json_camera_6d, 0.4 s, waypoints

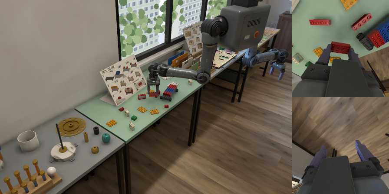R 1163 -191 2141, 0 84 55, 33 52 -79, 94. L 55 -39 1868, -1 84 54, 99 -6 11, 57. Base. Camera 1080, 0 -84 -54
{"right": {"position": [1.163, -0.191, 2.141], "rotation": [0.943, -0.180, 0.280, 0.333, 0.516, -0.790], "gripper": 0.094}, "left": {"position": [0.055, -0.039, 1.868], "rotation": [-0.128, -0.538, 0.833, 0.992, -0.063, 0.112], "gripper": 0.057}, "base": [0.000, 0.000, 0.000]}

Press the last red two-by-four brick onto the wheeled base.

{"right": {"position": [1.163, -0.191, 2.140], "rotation": [0.943, -0.179, 0.280, 0.333, 0.516, -0.789], "gripper": 0.094}, "left": {"position": [0.147, -0.051, 1.888], "rotation": [0.384, -0.502, 0.775, 0.923, 0.207, -0.324], "gripper": 0.047}, "base": [0.000, 0.000, 0.000]}
